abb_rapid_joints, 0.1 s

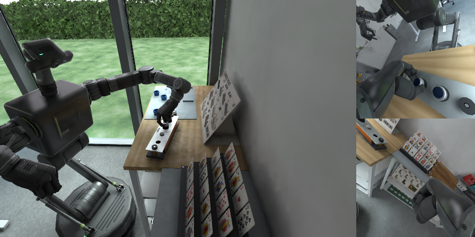R joints 121 93 -78 137 -83 80 -152, 344 -307 167, 0 0 -100, 94 33 0, 0, tips 21 44 80, 17 48 125, 6 43 74, -10 40 66, -22 39 59. L joints 107 48 -94 78 132 -96 -93, 488 241 87, 0 0 -100, 60 80 0, 21, tips 25 -29 123, 23 -67 125, 5 -64 124, -10 -43 56, -22 -42 51. Torso joints 183. Base. Camera 837 -506 654, -29 78 -55, 94 33 -3
T_ROB_R: MoveAbsJ [121.0,93.4,-78.4,137.3,-82.5,80.2,-152.3], vmax, fine, tool0;
T_ROB_R: g_MoveTo 0.0;
T_ROB_R: Set_thumb [21.2,44.0,80.3];
T_ROB_R: Set_index [17.2,47.9,124.5];
T_ROB_R: Set_middle [6.1,43.2,74.3];
T_ROB_R: Set_ring [-10.1,40.0,65.9];
T_ROB_R: Set_little [-22.1,39.0,59.4];
T_ROB_L: MoveAbsJ [107.2,47.9,-93.8,78.3,131.7,-95.9,-93.4], vmax, fine, tool0;
T_ROB_L: g_MoveTo 21.4;
T_ROB_L: Set_thumb [25.0,-29.2,123.4];
T_ROB_L: Set_index [23.2,-67.0,125.1];
T_ROB_L: Set_middle [4.7,-64.1,124.2];
T_ROB_L: Set_ring [-10.5,-42.6,55.6];
T_ROB_L: Set_little [-22.1,-41.9,50.7];
Set_torso [182.7];
Set_base [0.0,0.0,0.0];

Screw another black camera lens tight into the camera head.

T_ROB_R: MoveAbsJ [120.9,93.4,-78.5,137.3,-82.6,80.1,-152.3], vmax, fine, tool0;
T_ROB_R: Set_thumb [21.0,44.3,80.2];
T_ROB_R: Set_index [17.0,47.9,124.9];
T_ROB_R: Set_middle [6.0,43.0,74.5];
T_ROB_R: Set_ring [-10.0,39.9,66.3];
T_ROB_R: Set_little [-22.2,38.6,59.4];
T_ROB_L: MoveAbsJ [107.1,42.5,-94.3,73.4,130.4,-105.4,-107.2], vmax, fine, tool0;
T_ROB_L: g_MoveTo 4.7;
T_ROB_L: Set_thumb [12.0,-55.2,113.4];
T_ROB_L: Set_index [21.7,-51.8,120.5];
T_ROB_L: Set_middle [5.5,-53.7,119.5];
T_ROB_L: Set_ring [-10.8,-42.5,55.7];
T_ROB_L: Set_little [-21.7,-41.9,50.6];
Set_base [0.0,-0.1,0.0];
